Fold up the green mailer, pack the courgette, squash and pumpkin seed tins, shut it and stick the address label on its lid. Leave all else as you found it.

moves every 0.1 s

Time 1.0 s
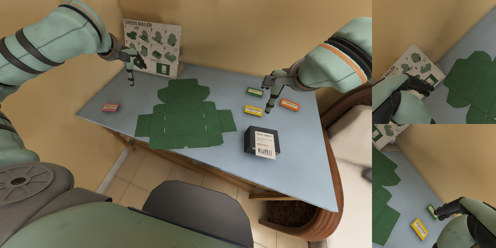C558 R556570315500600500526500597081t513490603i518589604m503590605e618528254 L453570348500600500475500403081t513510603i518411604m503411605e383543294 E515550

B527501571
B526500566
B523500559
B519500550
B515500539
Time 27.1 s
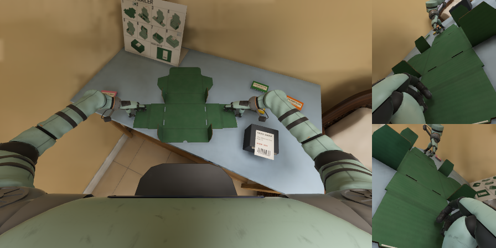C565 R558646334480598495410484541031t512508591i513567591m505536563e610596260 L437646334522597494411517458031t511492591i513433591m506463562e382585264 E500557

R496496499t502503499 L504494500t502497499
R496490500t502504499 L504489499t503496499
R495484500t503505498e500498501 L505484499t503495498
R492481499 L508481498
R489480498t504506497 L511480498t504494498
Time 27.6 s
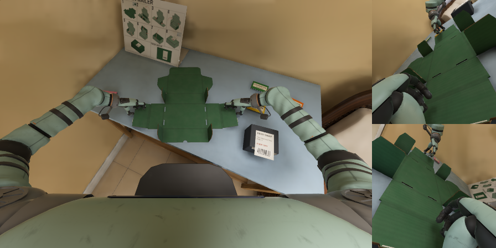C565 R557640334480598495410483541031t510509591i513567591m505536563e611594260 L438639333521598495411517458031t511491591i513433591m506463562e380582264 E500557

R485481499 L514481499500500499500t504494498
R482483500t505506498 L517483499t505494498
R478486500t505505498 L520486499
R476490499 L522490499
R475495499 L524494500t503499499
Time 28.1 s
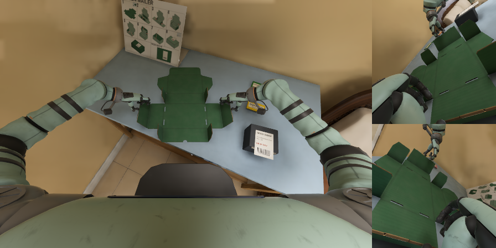C565 R548630334480598495410484541024t514516589i513567591m505536563e612591264 L447630334521598495411517459024t514485589i513433591m506463562e379578268 E500557

R474498499t502500500 L525497499
R475501499t501497500 L525500499t502502500
R476502500t500497501 L524502499501500500500t501504501
R477503499502501500500t499497500 L523503498503499501500t500504501
R482505498503501499500t499497500 L519505497504499501500t499503500
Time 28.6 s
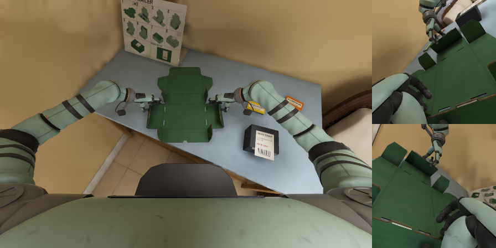C565 R535632333480598496411483542026t515513590i513567591m505536563e607594267 L460632333520598497411517458028t515488590i513433591m506463562e383581271 E500557

R497501498501500500500t499497500 L504501498501500499500t499502500
R513498498498500501500t499498500 L487497499498500498500t499502500
R525498499498500501500t499498500 L475498500498500499500t499502500
R533499499500500502500t499499500 L468500499499501499500t498501500
R537500499503500508500t499499500 L464500499503501493500
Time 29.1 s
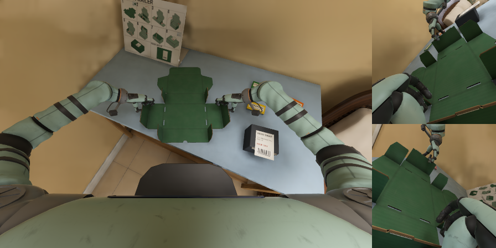C565 R546632333476597495411480542029t513510591i513567591m505536563e610593264 L449632333524597496411520459030t513490591i513433591m506463562e381580268 E500557

R536500498506500513500 L464501499505500488500
R523500498505500509500t499500500 L477500499504499491500t500499500
R508499499t500501500 L492499499
hold
hold
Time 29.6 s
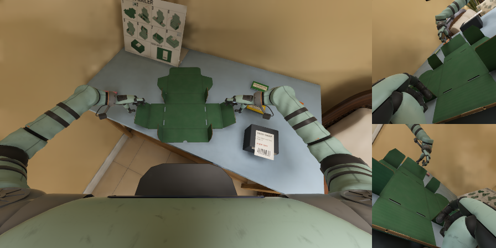C565 R554632333466594500414469540028t513511591i513567591m505536563e612594257 L441632333534594500414531460029t513489591i513433591m506463562e379583261 E500557

hold
hold
hold
R500499499 L500499498
hold
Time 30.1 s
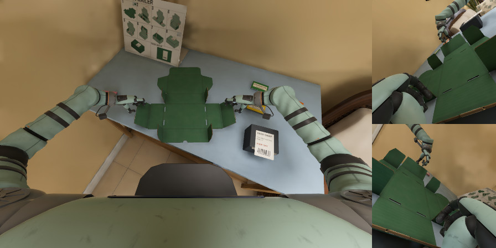C565 R554632333466594500414469540028t513511591i513567591m505536563e612594257 L441632333534594500414531460029t513489591i513433591m506463562e378583260 E500557

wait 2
Lt500500501i500499502m499500501
Lt501503506i500494508m499500510
Lt502510511i502486512m498489529
Lt500517511i503483510m498469539
Lt501518507i504488505m499451531
Lt501511502i503495501m500463514
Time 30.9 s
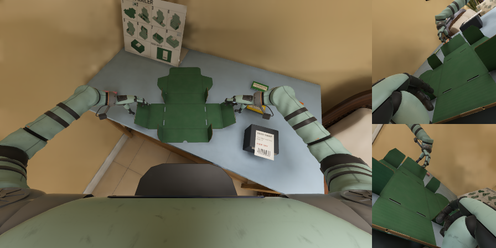C565 R554632333466594500414469540028t513511591i513567591m505536563e612594257 L441632333534594500414531460068t514505604i515414604m503436603e378583260 E500557

Lt499504500i502497500m500477502
Lt498502500m500489500
Lm500493500
hold
Rt500499502i500502503m500500502
Rt501495508i500508510m500502514
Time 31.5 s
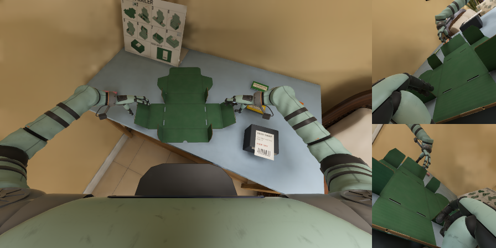C565 R554632333466594500414469540029t513511591i513568592m505536563e612594257 L441632333534594500414531460081t513511603i517411604m503410606e378583260 E500557

Rt502487512i502516513m499519534
Rt501482510i503516509m498538537
Rt500484505i505512503m499546527
Rt499492501
Rt499496500m500521502
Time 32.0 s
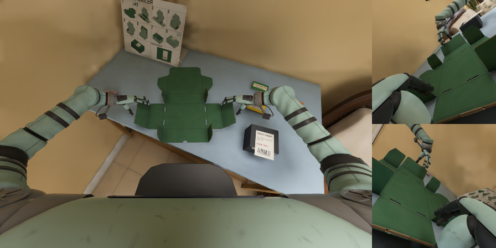C565 R554632333466594500414469540081t514491604i517589604m503580606e612594257 L441632333534594500414531460081t513511603i517411604m503410605e378583260 E500557

Rm500510499
Rt499499500m500505499
R499500500500500501500 L501500500501500498500
R495506504501499508500 L504506503502501492500
R491512507503498514500 L509512506503501487500
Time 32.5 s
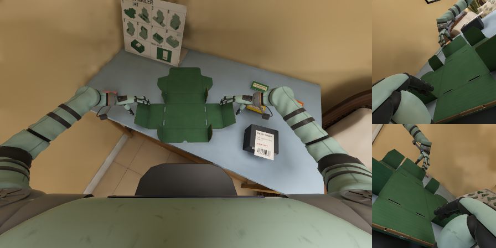C565 R552634335461592500415464539081t513489603i518589604m503590605e610596258 L442634334539592501415536461081t513511603i517411604m503410605e380586260 E500557

R483513506503499510500 L517512505502501490500e517520505
R476510502 L524509502
R475505499 L525504499
R478500498 L523501498
R484498498 L516499499
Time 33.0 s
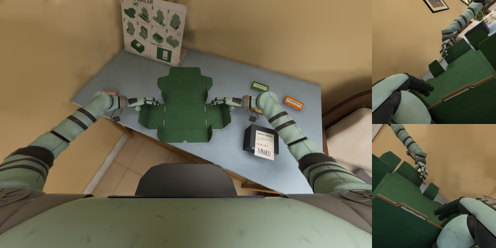C565 R541638336453588502418456538081t513490603i518589604m503590605e602603259 L454638335547588502419544462081t513511603i517411604m503410605e387593263 E500557

R491497499 L509497499
R495491500 L506491499t500499500
R495485499 L505484499
R494480499 L506479499t501498501
R491477499 L509477499
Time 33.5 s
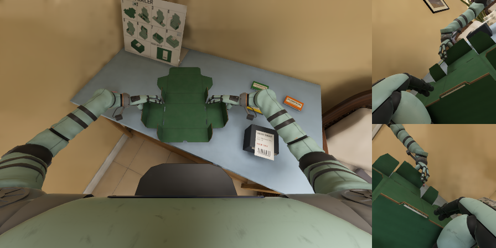C565 R537633336454589502418456538081t512487602i518589604m503590605e603601260 L458633335546589502418544462081t512514602i517411604m503410605e386591264 E500557

R488478499t502503501 L512478499t502495502
R486480499t502505502 L514479499t503493503
R484481500t503507503 L516481499t503491503
R483483500t503508503 L517484499t503492503
R489490499t503507503 L511490499t502492503
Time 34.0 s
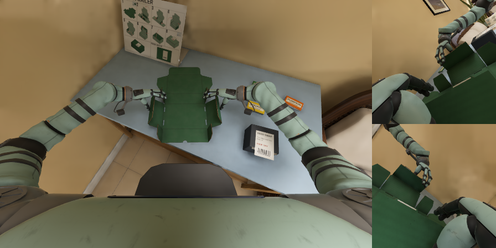C565 R529623336454589502418456538081t512487602i518589604m503590605e604599264 L465623335546589502418544462081t513512602i517411604m503410605e385586268 E500557

Rt502507502
R499499499t502507502 L502499499t501494502
hold
hold
R516505499t501507503i500498501m500498500 L489504500t500494502i500502501m500502500e497500496
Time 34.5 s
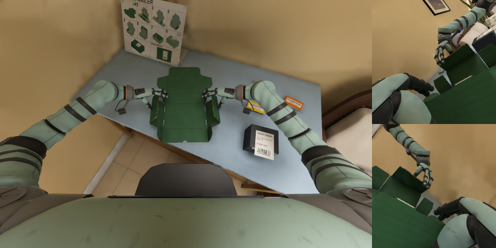C565 R528622336454589502418456538081t513490603i518589604m503590605e604598265 L466622335546589502418544462081t513510604i517411604m503410605e385586269 E500557

R533508500499500500500t500510502i500493501m500492500 L477507500t500491501i500508501m500508500
R539501500498500497500t500506501i500489501m500488500 L472505499500500501500t499488501i500511501m500512500
R537490500497500493500t500496499i500488500m500488500 L471500499499500502500t500502500i500511500m500511500
R522478501495500488500i500489500m500488500 L473493499498500504500m500512500
R505469501494500485500i500489500m500488500 L477486500497500507500t500507499i500508499m500512500
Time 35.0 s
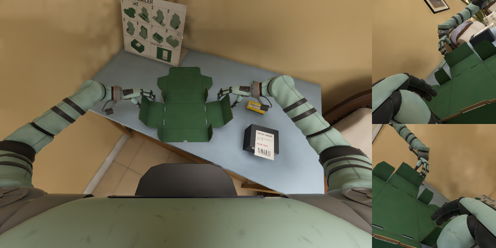C565 R545619336463593498414467540069t513493604i518574605m503575605e612590264 L452623335543590501417540461067t513504605i517425605m503424606e380583264 E500557

R495474495500498486500i500488500m500488500 L487480500495500510500i500511500m500512500
R492483488508496489500i500488500m500488500e505490502 L498476500495500512500i500512500m500512500
R491490484513495491500t500507502i500498500m500499500 L506477503497502512500i500512500m500506500
R491496481515494492500t500523502i500491498m500496498 L510482506499505510500i500505500m500506500
R491499480516493493500t500506500i500496500m500496500 L512489509501508508500i500505500
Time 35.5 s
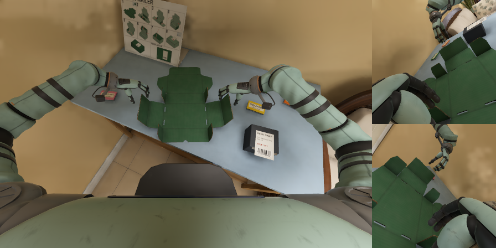C565 R542612331484598511406481530051t513499606i518561605m503563605e617584265 L450613337524597494410520462056t513508604i517440605m503439606e378569272 E500557

R490500480516493493500t500505499 L513494511503511507500t500487503i500505499m500504499
R490500481516494493500t500502499 L513497512503512507500t500496501i500502500m500502500
R490501481516494493500t500508499 L514499512504511507500t500493500
R490502480516493492500t500509500m500499500 L514501512504511507500t500494498
R491502480516493492500t500510500 L513501511504511507500t500493499
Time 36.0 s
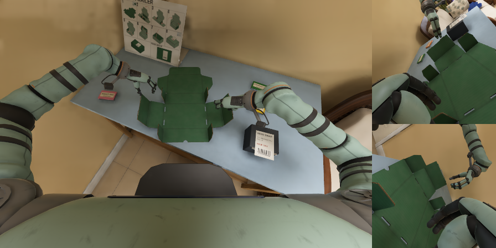C565 R537613321494592540402488513035t513510605i518558606m503558605e618588257 L457612344510599496402509484044t513499605i517442605m504443606e388569285 E500557

R491503480516493492500t500506499i500497499m500498499e495516484 L513502511504511507500t500492499
R490505480515494493500t501521495i499486496m500493497 L513504511503511506500t500488500
R488510480513495494500t500503500i500501500m500501500 L514510512502507504500t500487500
R486513480511495495500t500503500i500501500m500501500 L515515513502503502500t500492500i500502500
R485517482507497497500t499496502i500508502m500504502 L513516512t501482496i500512496m500506497
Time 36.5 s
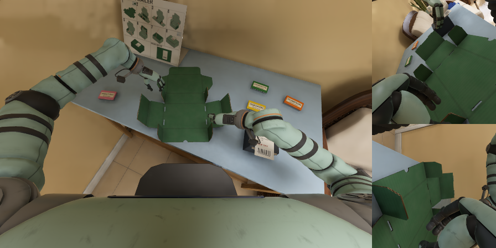C565 R531617311499578563400499500020t513522604i517554605m503556604e613597246 L464617351501600499400501500028t513484605i517443605m504443606e400570294 E500557

R486519485 L509513508t500498500i501500500m500499500
R491512491 L505507504t500497500i500499500m500500499
R497503496 Lt499503501i500493501m500497501
Li500497501
hold
